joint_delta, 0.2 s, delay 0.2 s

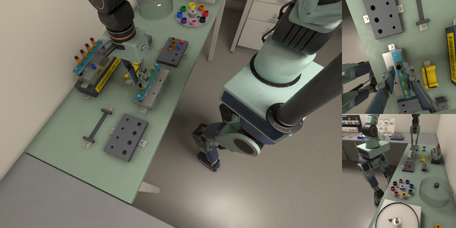R joints -99 36 -65 114 41 56 79, 317 322 978, 0 1 -100, 91 42 0, 24. Torso joints 376. Camera -26 465 1430, 35 -27 -90, -68 -73 -5

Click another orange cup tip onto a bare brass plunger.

R545463464534470497426500
